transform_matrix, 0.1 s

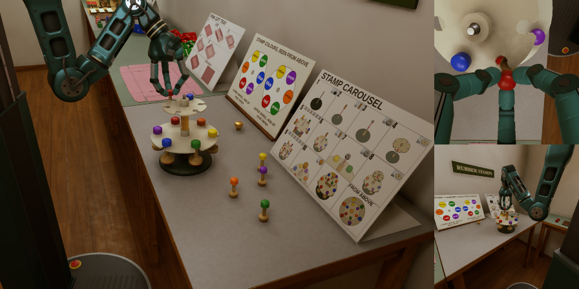R 358 82 1073, 7 -3 -100, -96 27 -8, 15, tips 0 -16 151, 14 8 151, -13 8 151. Base. Camera 452 -903 1451, 4 87 -49, 100 -3 2
matrix: -0.271 -0.960 0.072 0.358 -0.962 0.269 -0.034 0.082 0.013 -0.078 -0.997 1.073; gripper: 0.015; thumb: 0.000 -0.016 0.151; index: 0.014 0.008 0.151; middle: -0.013 0.008 0.151
base: 0.000 0.000 0.000

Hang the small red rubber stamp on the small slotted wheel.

matrix: -0.271 -0.960 0.072 0.367 -0.963 0.269 -0.037 0.072 0.016 -0.079 -0.997 1.071; gripper: 0.000; thumb: 0.000 -0.006 0.146; index: -0.002 -0.002 0.143; middle: 0.002 -0.001 0.142
